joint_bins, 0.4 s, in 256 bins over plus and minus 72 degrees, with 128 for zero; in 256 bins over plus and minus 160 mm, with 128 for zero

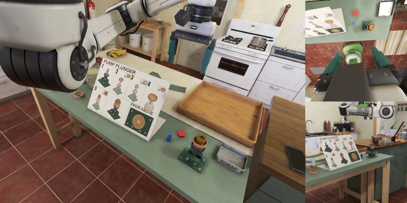R joints -21 91 62 114 -103 -115 -96, 629 -186 429, 0 0 -100, 0 -100 0, 94. Torso joints 540. Base. Camera 158 -294 609, 75 33 -58, 47 -88 11

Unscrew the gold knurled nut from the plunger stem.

128 130 134 128 129 135 138 146 128 128 128 128
